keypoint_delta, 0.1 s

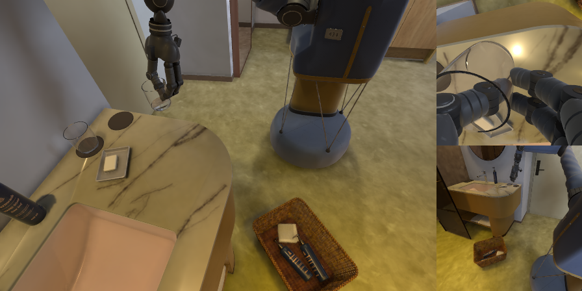R -221 458 586, -20 96 -21, 84 5 -54, 0, tips 0 -8 176, 15 8 177, -15 9 177. Camera 1436, -8 79 61, 100 10 0

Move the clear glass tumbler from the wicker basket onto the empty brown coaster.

R446513503498500502498501503t500522487i500482492m500482491
